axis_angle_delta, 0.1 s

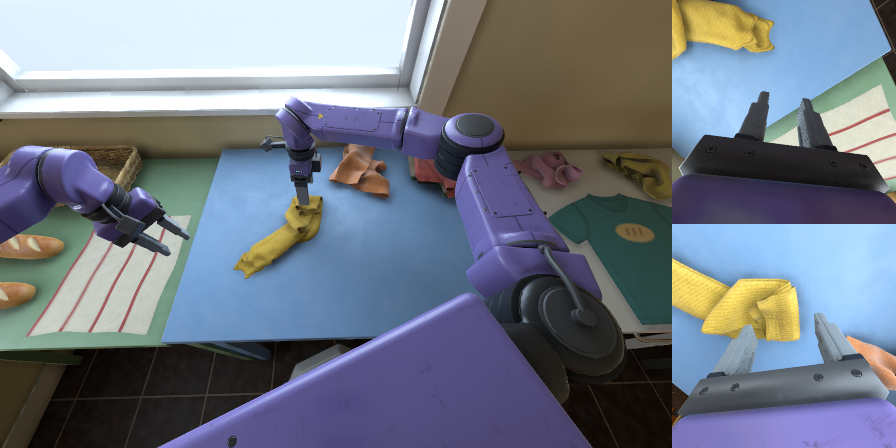R 566 -137 894, -7 4 -100, 88 -46 -8, 75. L 490 185 963, -10 -25 -96, -34 92 -20, 39. Base. Head -24 57. Camera 114 -28 1432, 49 -22 -84, -41 -91 0

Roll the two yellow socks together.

right position: 0.0 -0.1 -0.5; rotation: 0.33 0.76 -0.55 0.9; gripper: 7.1
left position: 0.0 0.0 0.0
base: 0.0 0.0 0.0
